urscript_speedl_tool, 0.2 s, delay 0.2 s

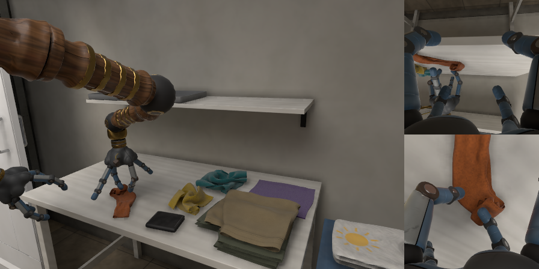R -342 496 1060, 5 100 -3, -80 6 59, 41, tips 0 -30 179, 145 0 158, 0 30 178, -146 0 158. L -597 467 921, 45 71 54, -84 54 0, 140, tips 0 80 179, 80 0 179, 0 -80 179, -80 0 179. Base. Camera 545, -1 25 97, 100 3 0

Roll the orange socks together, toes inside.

speedl(in_tool([-0.004, 0.015, -0.037, 0.16, -0.01, -0.06]), a=5) # right
rq_move(202) # right
set_thumb([0.000, 0.000, 0.000]) # right
set_index([0.000, 0.000, 0.000]) # right
set_middle([0.000, 0.000, 0.000]) # right
set_ring([0.000, 0.000, 0.000]) # right
speedl(in_tool([0.000, 0.000, 0.000, 0.00, 0.00, 0.00]), a=5) # left
rq_move(72) # left
set_thumb([0.000, 0.000, 0.000]) # left
set_index([0.000, 0.000, 0.000]) # left
set_middle([0.000, 0.000, 0.000]) # left
set_ring([0.000, 0.000, 0.000]) # left
set_base([0.000, 0.000, 0.00])
